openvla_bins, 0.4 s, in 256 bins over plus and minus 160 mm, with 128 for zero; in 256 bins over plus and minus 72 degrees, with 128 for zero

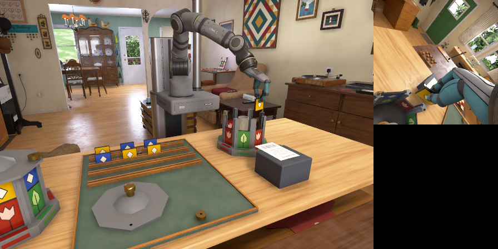R 266 -91 796, 3 96 29, 55 23 -81, 1, tips 12 30 105, 17 42 105, 3 45 104. Base. Camera 381, -2 -95 -32

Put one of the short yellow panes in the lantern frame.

129 136 130 128 128 127 1 128 128 128 128 128 128 128 128 128 128 128 128
